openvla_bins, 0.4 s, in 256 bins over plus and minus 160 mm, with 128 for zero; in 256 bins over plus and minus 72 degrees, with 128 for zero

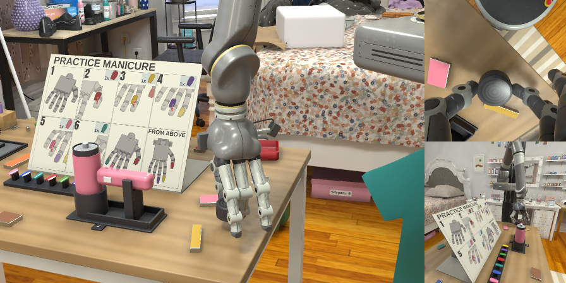R 38 119 1111, 2 94 35, 35 32 -88, 53, tips 0 -40 176, 30 95 176, 0 36 178, -30 95 176. Base. Camera 558, -2 -94 -35

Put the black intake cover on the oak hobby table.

129 148 135 128 128 128 63 128 128 128 128 128 128 128 128 128 128 128 128 128 128 128
